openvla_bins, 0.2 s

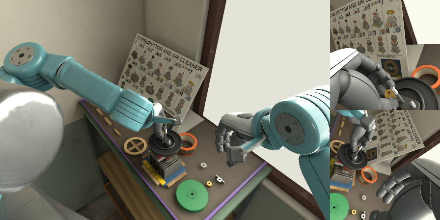R 134 95 448, -4 77 64, -16 -64 75, 23, tips 15 28 124, 23 65 125, 7 65 126. L -12 66 626, 21 71 67, 1 68 -73, 12, tips 15 -33 123, 24 -61 125, 6 -61 125. Base. Camera 620, 4 -77 -64

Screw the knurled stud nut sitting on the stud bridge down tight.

128 128 128 128 128 128 61 128 128 128 128 128 128 128 128 128 128 129 128 127 144 142 0 130 108 121 126 134 125 128 134 124 128 128 128
